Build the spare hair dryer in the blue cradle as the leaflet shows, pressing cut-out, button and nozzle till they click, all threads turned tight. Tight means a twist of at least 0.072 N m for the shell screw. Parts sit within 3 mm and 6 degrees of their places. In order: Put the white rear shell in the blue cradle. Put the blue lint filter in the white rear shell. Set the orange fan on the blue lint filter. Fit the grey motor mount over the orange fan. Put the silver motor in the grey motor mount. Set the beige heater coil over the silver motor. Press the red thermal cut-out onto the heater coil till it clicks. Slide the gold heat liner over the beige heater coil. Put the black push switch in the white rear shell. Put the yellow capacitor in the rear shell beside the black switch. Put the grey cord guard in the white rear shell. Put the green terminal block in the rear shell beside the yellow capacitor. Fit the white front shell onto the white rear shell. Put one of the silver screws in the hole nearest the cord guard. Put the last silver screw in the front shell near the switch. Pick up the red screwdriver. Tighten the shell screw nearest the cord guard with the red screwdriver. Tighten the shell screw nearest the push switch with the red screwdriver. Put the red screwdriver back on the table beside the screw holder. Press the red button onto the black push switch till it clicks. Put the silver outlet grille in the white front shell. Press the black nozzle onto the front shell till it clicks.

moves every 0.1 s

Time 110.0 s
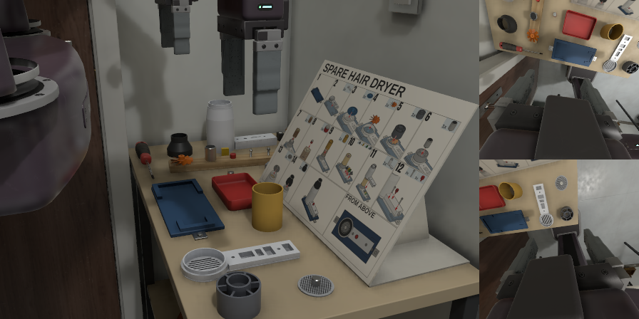C521 R503537399500600499536500407094e479426362 L468532486500600500536500407094e443424445

R499499499 L499499498
L502499493
L505499483
L507499478
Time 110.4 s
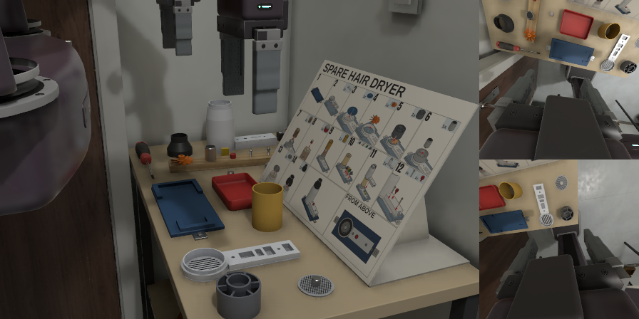C521 R503537399500600499536499407094e479426362 L470532483500600500536500407094e444423443

L507499477
L504499484
L501498493
hold
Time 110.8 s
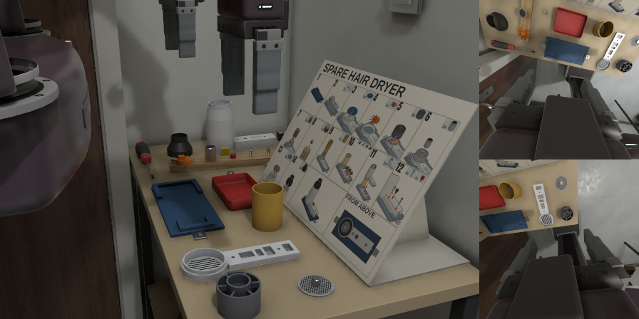C521 R503537399500600499536499407094e479426362 L472532477500600500536500407094e444422440

L499499499
hold
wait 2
L499498497
hold
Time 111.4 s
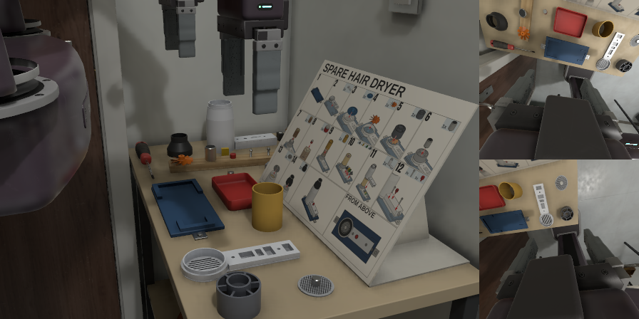C521 R503537399500600499536499407094e479426362 L472532477500600500536500407094e444422440

hold
hold
B499503498
B498510494
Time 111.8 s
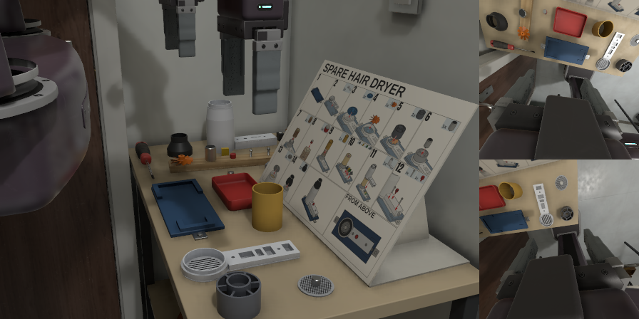C521 R502537399500600499535500406094e479426362 L472532477500600500536500407094e444422440

R499499499 B495521487
B493532480
B491542473
L497500503 B489550469
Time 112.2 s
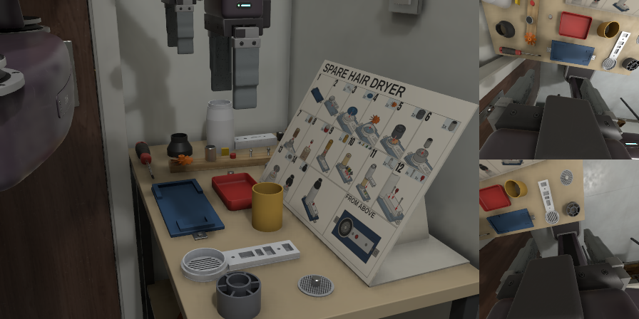C521 R496537406500600500529500404094e472426370 L471532486500600500529500404094e441422450

B488556465
B488560462
B488562460
B488562461
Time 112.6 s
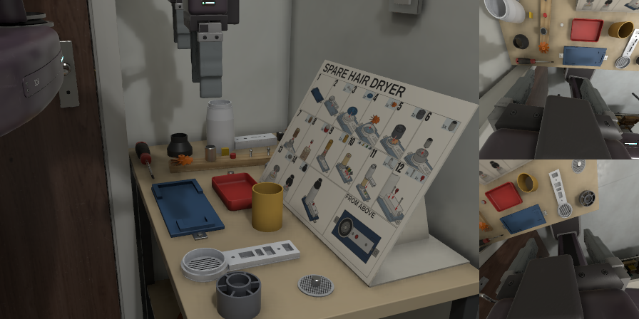C521 R487537421500600499517500402094e459426387 L471532503500600500518500402094e437422470

B488560462
B488557464
B489551468
B491543473
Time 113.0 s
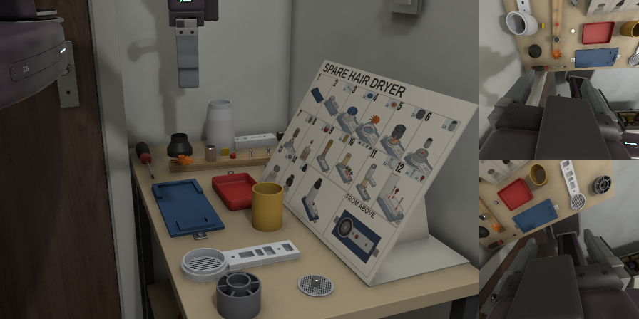C521 R480537436500600499507499400094e448426405 L473532519500600500508500400094e436422490

B493533479
B495523485
B497512492
hold
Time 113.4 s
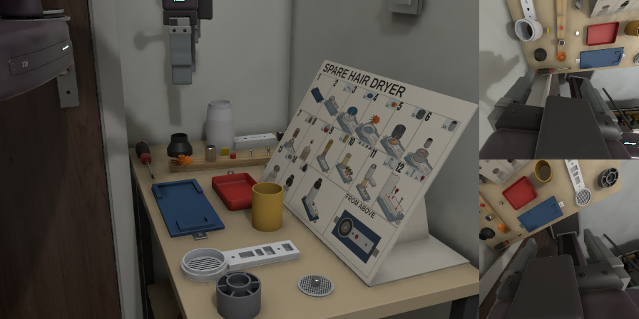C521 R478537441500600499503499400094e444426413 L474532524500600500504500400094e436422498

hold
hold
hold
hold
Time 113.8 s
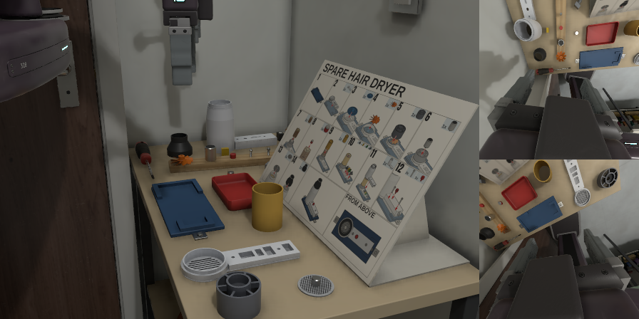C521 R478537440499600499503500400094e444426413 L474532524500600500504500400094e436422498

hold
hold
hold
R507502490500498500488
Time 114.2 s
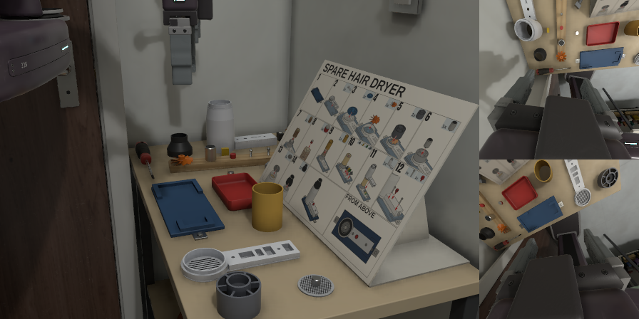C521 R478537441500600499503499400094e444426413 L474532524500600500504500400094e436422498

R517506482500495500467
R525510475500492500500
R530512469500490499495
R533512466500488499500
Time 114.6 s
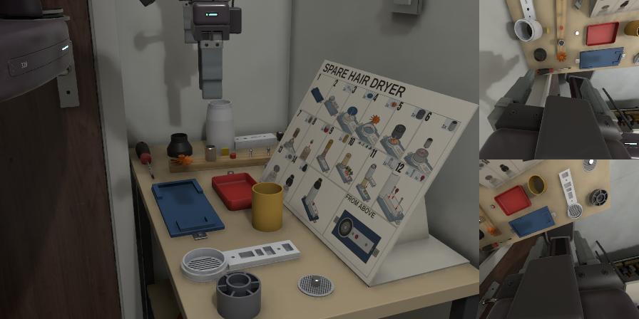C521 R490542429499600500517500401056e452429409 L474532524500600500504500400094e436422498

R532513466500487499500
R527515471500489499500
R521516477500492499500
R512517486500495499500
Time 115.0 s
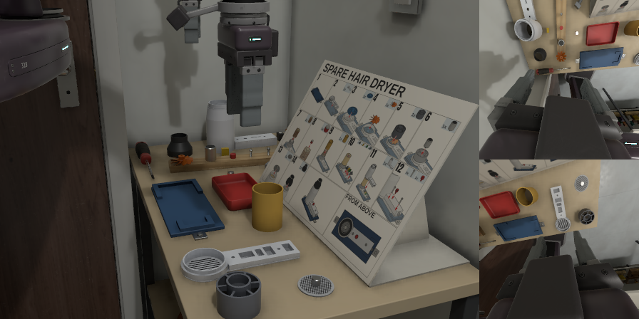C521 R502548418500600501531501405056e461435404 L474532524500600500504500400094e436422498

R505517493
R501510498
R499503499
hold
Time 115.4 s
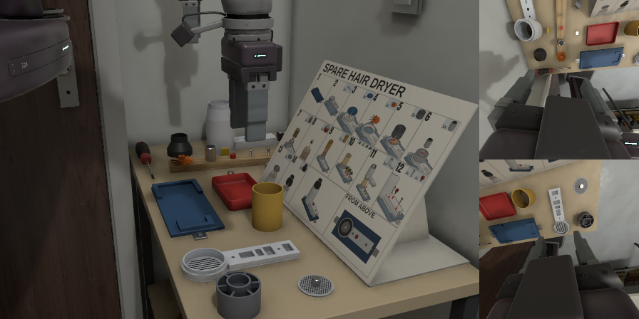C521 R502553417500600500532500405056e464438404 L474532524500600500504500400094e435422498

hold
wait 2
R499498499
hold
hold
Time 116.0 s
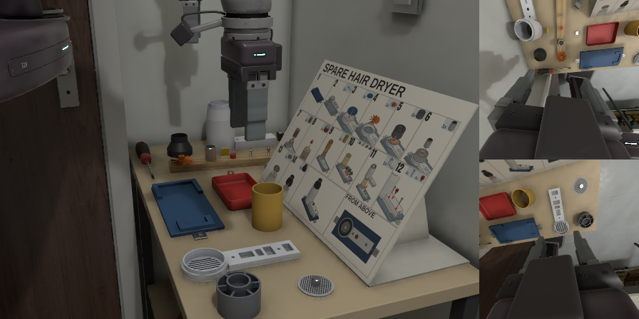C521 R502552417500600500532500405056e464438404 L474532524500600500504500400094e436422498

hold
R499501499 L499500499
R499505499e501506500 L499505499e501506500
R499510499e500512500 L499511499e500512500
R499516499e500517500 L499516499e500518500
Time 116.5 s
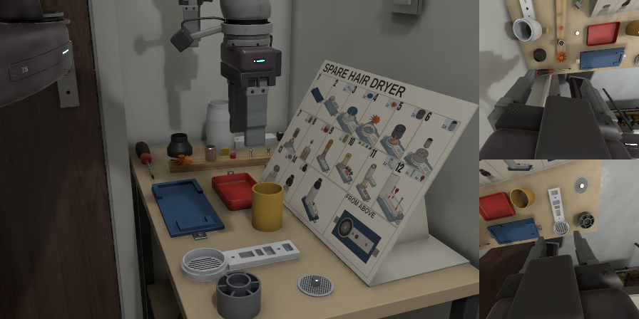C521 R502555417500600500532500405056e464441404 L474535524500600500504500400094e436424498

R499520499e501521501 L499520499e501520501
R499525499e503524501 L499524499e503522502
R499523499e502523501 L499523499e502522502
R499519499e500520500 L499519500e500520500
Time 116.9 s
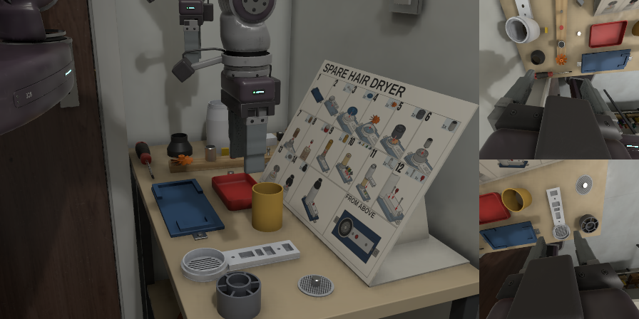C521 R502565417500600500532500405056e465451404 L474545524500600500504500400094e437434499

R499518499e500520500 L499518499e500520500
R499519500e501521501 L499519499e501520500
R499519500e500520501 L499518499e500520500
R499519499e500520500 L499518499e500520500
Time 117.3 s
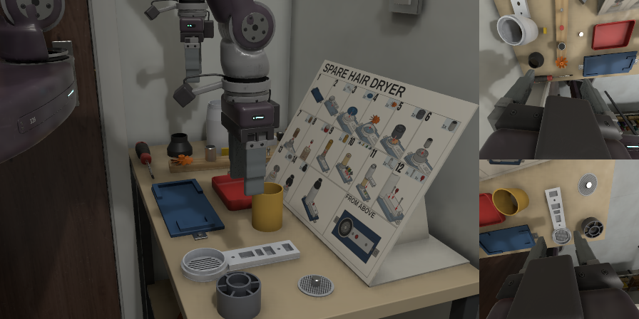C521 R502574417500600500532500405056e465459404 L474554524500600500504500400094e437443499

R499518499e500519500 L499518499e500519500
R500518499e500519500 L499518499e501519500
R499519499e500520500 L499518500e500519500
R499518499e500520500 L499518499e500520500
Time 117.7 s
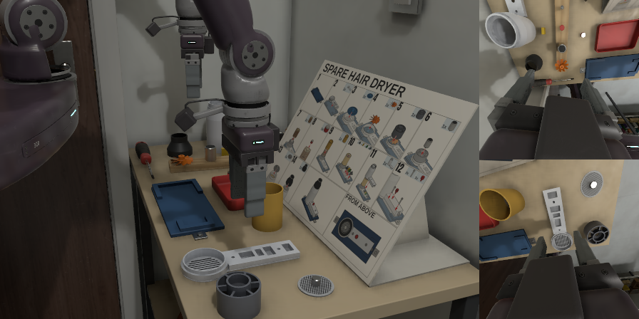C521 R502582417500600500532500405056e465468404 L474561524500600500504500400094e437451499

R499517499e500519500 L499517499e499519500
R499518499e500519500 L499517499e500519500
R499518499e500520500 L499518499e500520500
R499518500e500520500 L499519499e500520500
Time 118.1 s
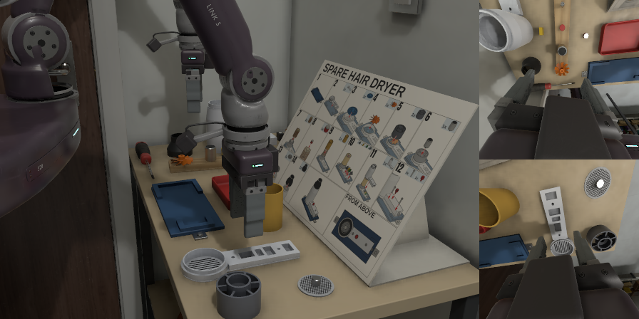C521 R502590417500600500532500405056e465476404 L474570524500600500504500400094e436460499

R499517500e499518500 L499516500e499519499
R499512499e498515499 L499511500e497516498
R499505499e498508499 L499505499e498509499
hold
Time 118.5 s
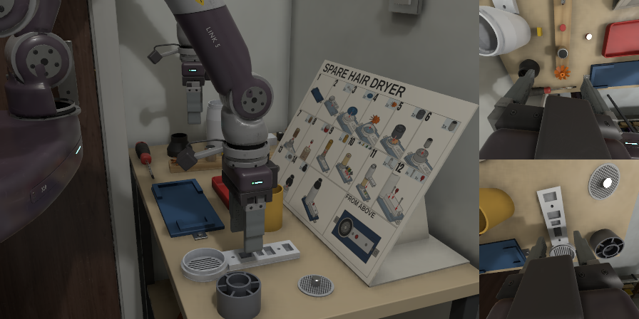C521 R502597417500600500532500405056e464482404 L474576524500600500504500400094e435466498

L499500499
hold
hold
R500502499
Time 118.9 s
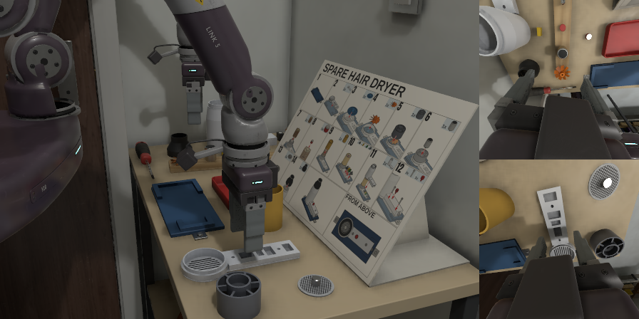C521 R502597417500600500532500405056e464482404 L474576524500600500504500400094e436466498

R499510501
R498519502499500500500
R499522501
R499520500
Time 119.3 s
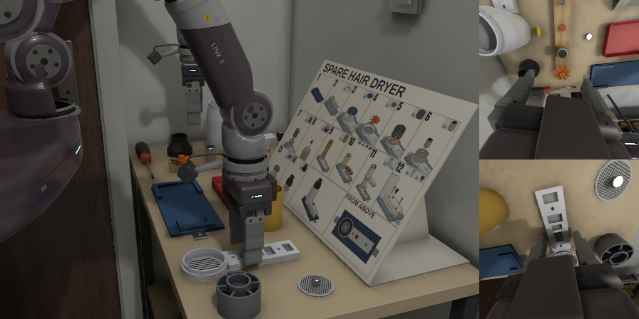C521 R502604418500600499532499405056e467487406 L474576524500600500504500400094e436466498

R499512500
hold
hold
hold
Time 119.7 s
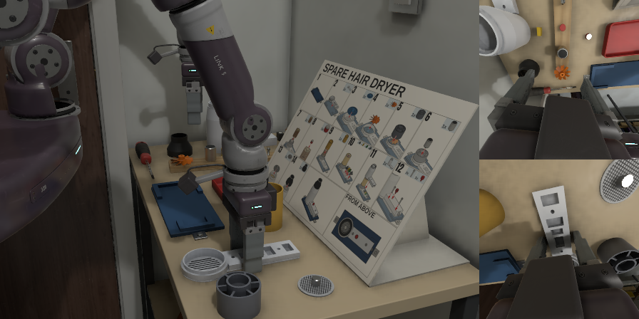C521 R502607418500600499532499405056e469490406 L474576524500600500504500400094e436466498

R499499499500500500460
R499499499500500500460
R500500499500500500460
R500500499500500500490
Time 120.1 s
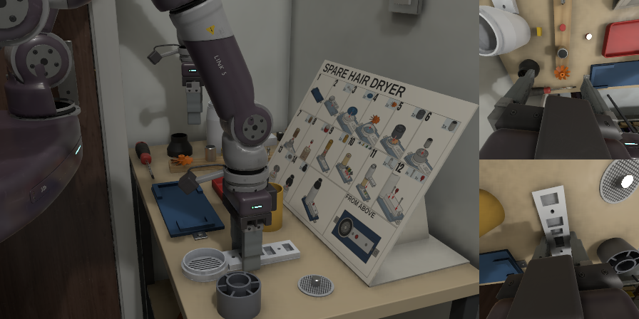C521 R502607418500600499532499405042e469490406 L474576524500600500504500400094e436466498

R499500499500500500490
R499500499500500500490
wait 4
R499487500
R498474501500502500500
R494470508500510500500
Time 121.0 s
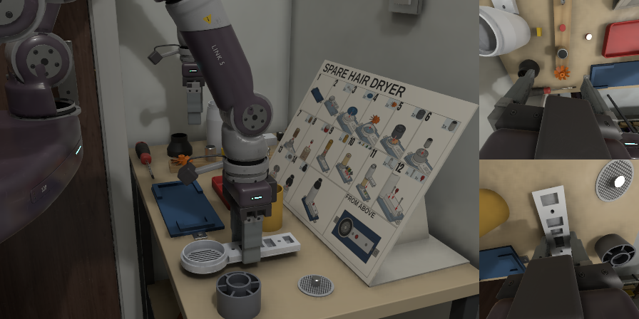C521 R502601418500600499530499405042e466486405 L474576524500600500504500400094e436466498

R489473517501519500500
R482481526501527500500
R478490534500531501500
R477495536500532501500
